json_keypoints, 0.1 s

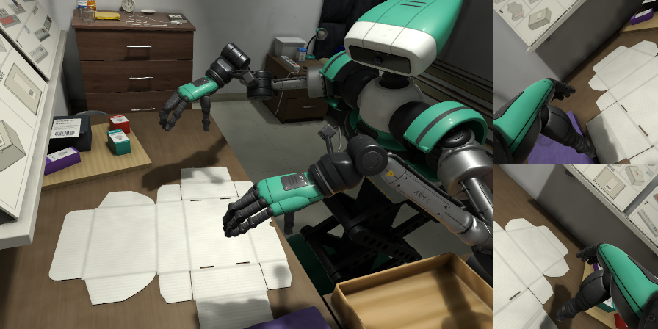R 648 -96 963, 22 9 -97, 94 24 24, 96, tips 15 -12 123, 21 106 124, 4 106 125, -13 107 122, -28 104 102. L 602 297 971, 20 -7 -98, -96 20 -21, 96, tips 15 12 123, 21 -106 124, 4 -106 125, -13 -107 122, -28 -104 102. Base. Camera 823 692 1402, -34 -75 -56, -93 34 11
{"right": {"points": [620.8, -107.7, 1079.3, 593.1, -110.4, 949.0, 702.2, -82.5, 976.8], "thumb": [15.0, -12.1, 123.0], "index": [21.1, 105.7, 124.2], "middle": [4.0, 106.4, 125.3], "ring": [-12.5, 106.7, 121.6], "little": [-28.1, 104.4, 102.2]}, "left": {"points": [577.7, 306.3, 1088.2, 546.4, 308.7, 958.7, 657.5, 286.0, 983.3], "thumb": [15.1, 12.1, 123.1], "index": [21.1, -105.7, 124.2], "middle": [4.0, -106.2, 125.3], "ring": [-12.5, -106.9, 121.6], "little": [-28.1, -104.4, 102.2]}, "base": [0.0, 0.0, 0.000]}

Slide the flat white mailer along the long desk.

{"right": {"points": [632.7, -116.4, 1038.1, 616.5, -117.3, 905.9, 720.0, -81.1, 943.8], "thumb": [14.9, -12.0, 123.1], "index": [21.1, 105.6, 124.3], "middle": [3.9, 106.3, 125.3], "ring": [-12.6, 106.7, 121.6]}, "left": {"points": [613.2, 302.4, 1051.3, 593.4, 303.4, 919.5, 700.0, 273.8, 954.3]}}
